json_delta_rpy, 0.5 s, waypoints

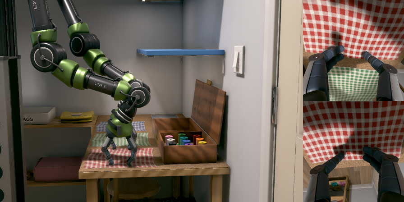R 368 -290 19, 0 0 -100, 100 -2 0, 45, tips 0 -31 146, 12 30 146, -12 30 147. L 375 -81 18, 0 0 -100, -100 2 0, 45, tips 0 31 146, 12 -30 147, -12 -31 147. Base. Camera 383 -1587 410, 7 99 -14, 100 -8 -1

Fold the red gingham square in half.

{"right": {"position": {"x": -0.2, "y": 0.3, "z": -4.6}, "grip": 0.36, "thumb": {"thumb_x": 0.0, "thumb_y": -0.2, "thumb_z": 0.0}, "index": {"index_x": 0.0, "index_y": 0.1, "index_z": -0.1}, "middle": {"middle_x": 0.0, "middle_y": 0.6, "middle_z": 0.0}}, "left": {"position": {"x": 0.1, "y": 0.5, "z": -4.4}, "thumb": {"thumb_x": 0.0, "thumb_y": 0.1, "thumb_z": 0.0}, "index": {"index_x": 0.0, "index_y": -0.1, "index_z": -0.1}, "middle": {"middle_x": 0.0, "middle_y": -0.1, "middle_z": -0.1}}, "base": {"forward": 0.0, "left": 0.1, "turn_left": 0.0}}
